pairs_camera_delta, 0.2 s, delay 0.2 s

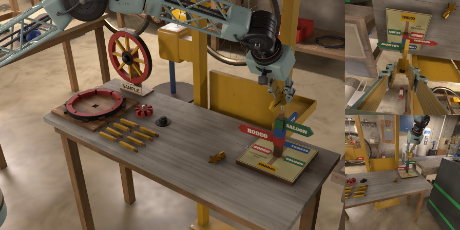R 372 -71 1408, 39 46 79, -78 -29 56, 31. Base. Camera 970, -5 -85 -52

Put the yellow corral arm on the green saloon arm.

position x=+3 y=+24 z=+17 rotation rx=+0.0 ry=-0.4 rz=-0.3 grip=-11
